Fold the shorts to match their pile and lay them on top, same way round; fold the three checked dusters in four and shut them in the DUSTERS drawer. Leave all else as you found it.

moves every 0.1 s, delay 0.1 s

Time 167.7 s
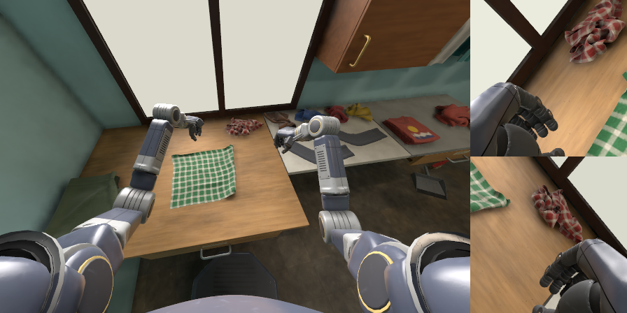C552 R554639362500600500449500586021t515529625i521565625m504565625r487565622l472567609e578626275 L456639381500600500475500403021t515471624i521435625m504435625r488435621l473432609e430617286 E500552

R499500499m500501500r500501500l500501500 Lt500501500i500499500m500499500r500498500l500499500
R493501496500497500500t500491500i500509500m500509500r500510500l500509500 L501501499500503500500t500510500i500490500m500490500r500490500l500491500
R486503491500494500500t500490500i500510500m500510500l500510500 L502502498500505500500r500490500l500490500
R477504486500490500500r500509499 L502504497500508500500r500492500
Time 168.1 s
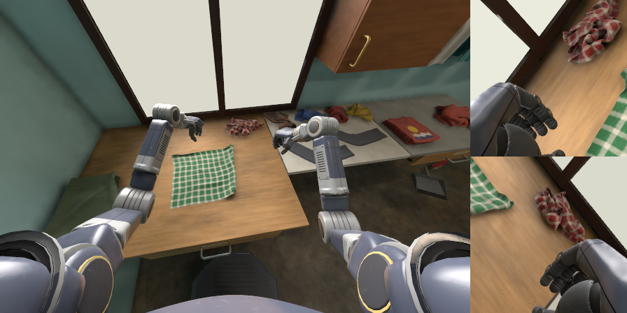C552 R551639361500600500446500584029t515525625i521569625m504569625r487570622l472572610e577626275 L456640381500600500472500404031t515476624i521430625m504430625r488430622l473428609e430617286 E500552

R471505483500488500500 L502506497500511500500l500497500
R468506482500487500500 L503507497500512500500
R468507482500486500500 L503506497500511500500
R469507481500486500500 L503506497500511500500
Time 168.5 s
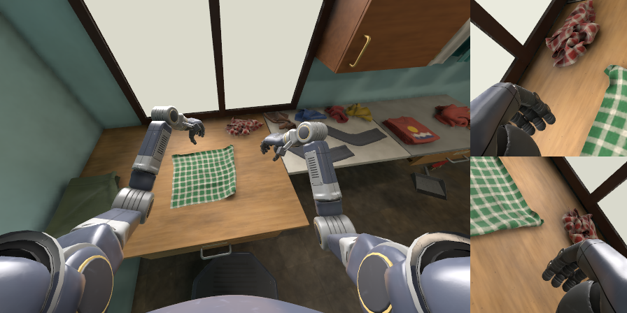C552 R539642354500600500431500573041t515519625i521575625m504575625r487576621l472577609e575629272 L457642380499600500457500410041t515481624i521425625m504425625r488424621l472422609e430617286 E500552

R469506481500487500500 L503506497500512499500
R468506481500487500500 L503506497500512499500
R468507482500487501500 L503506497501511500500
R469507482500487501500 L504506496500511500500
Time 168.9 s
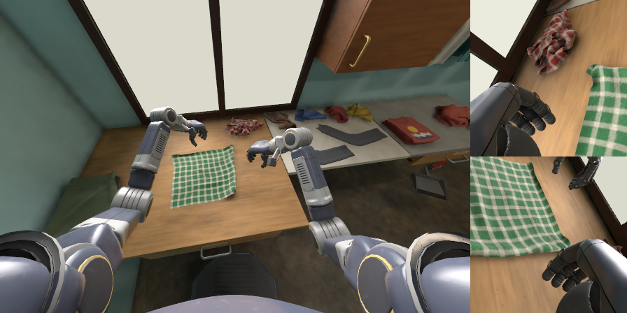C552 R525645346501600500418500557041t515519625i521575625m504575625r487576621l472577609e572630270 L459646379500600500442500419041t515481624i521425625m504425625r488424621l472422609e429617287 E500552

R469507482500486500500 L504507496500512500500
R469506482500487500500 L503506497500512500500
R469506482500487500500 L503506497500511500500
R469506482500487500500 L504506497500511500500
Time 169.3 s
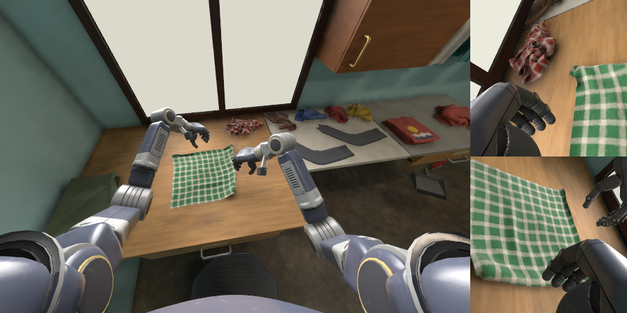C552 R511649338500600500408500539041t515519625i521575625m504575625r487576621l472577609e569631270 L460649378500600500428500431041t515481624i521425625m504425625r488424621l472422609e429616288 E500552

R469507481500487501500 L504506496500512500500
R469507481500487501500 L504506496500512500500
R469506482500487500500 L504506497500511500500
R469506482500486500500 L503506497500511500500
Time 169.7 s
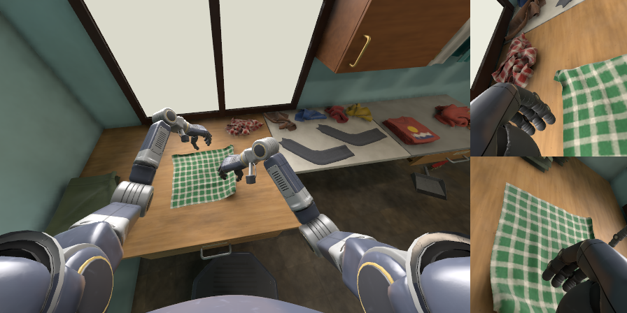C552 R497652329500600500402500519041t515519625i521575625m504575625r487576621l472577609e566631271 L462652377500600500417500445041t515481624i521425625m504425625r488424621l472422609e430614290 E500552

R469506482500486500500 L503506497500512500500
R469507482500487500500e493494512 L504506497500512500500
R471506482500488501500 L504506497500511500500
R476504485500490501500 L503505497500509500500
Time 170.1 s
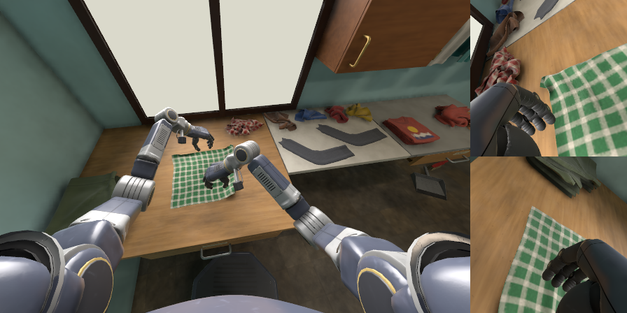C552 R483655322501600500400501498041t515519625i521575625m504575625r487576621l472577609e562629276 L463655376500600500408500461041t515481624i521425625m504425625r488424621l472422609e431611293 E500552

R483503489500493500500 L502502498500506500500
R492502495500496500500 L501501498500503500500
R498500498 L501500498
R501499499500500501500
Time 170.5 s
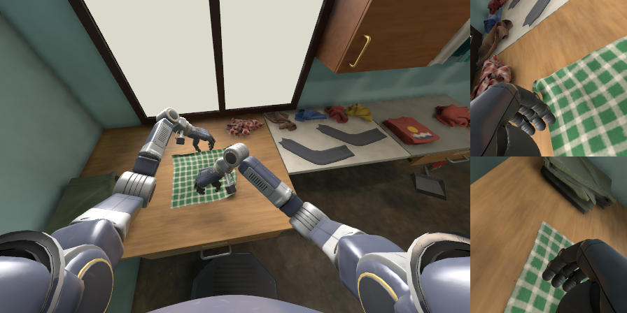C552 R476657318501600500401501488041t515519625i521575625m504575625r487576621l472577609e559628279 L464657376500600500405500468041t515481624i521425625m504425625r488424621l472422609e432609295 E500552

hold
hold
R501503499 L500503499
R501507499 L500507499
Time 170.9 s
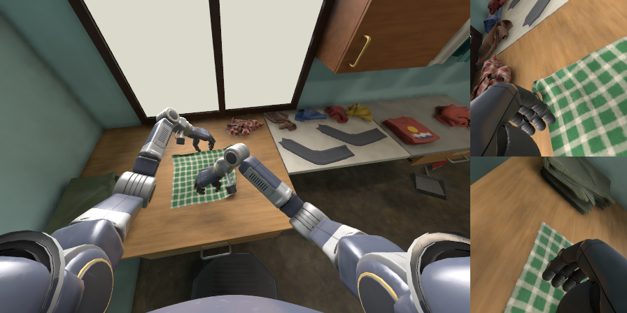C552 R476657318500600500401500489041t515519625i521575625m504575625r487576621l472577609e559628278 L464657376500600500405500468041t515481624i521425625m504425625r488424621l472422609e432609295 E500552

R501511499 L501510499
R500513500 L501513499
R500514500 L500514498
R501514499 L500514498
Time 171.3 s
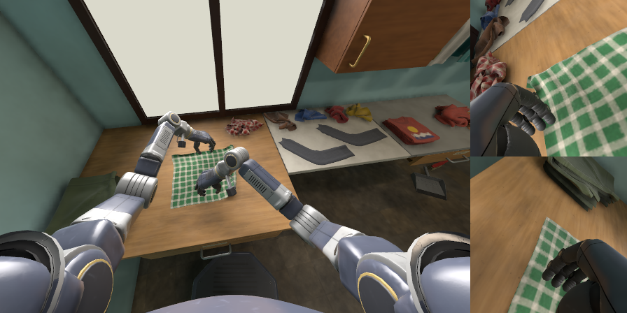C552 R476662318500600500401500489041t515519625i521575625m504575625r487576621l472577609e559629277 L464662376500600499405500468041t515481624i521425625m504425625r488424621l472422609e433610295 E500552

R501512499 L501511499
R501509499 L501507499
R500506499 L500505499
R500505499 L500505499
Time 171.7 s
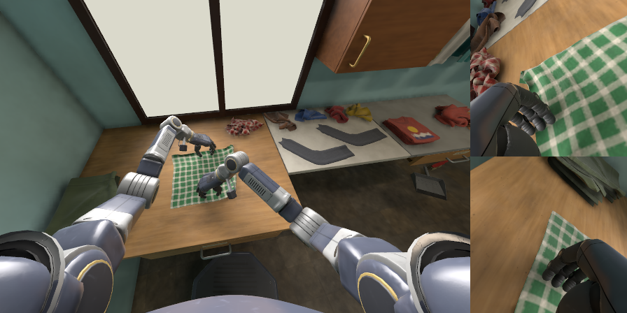C552 R476667318500600500401500489041t515519625i521575625m504575625r487576621l472577609e559630275 L464667376500600500405500468041t515481624i521425625m504425625r488424621l472422609e434610295 E500552

R501504499 L501504499
R501502499 L501502499
R501502499 Li500499500
hold
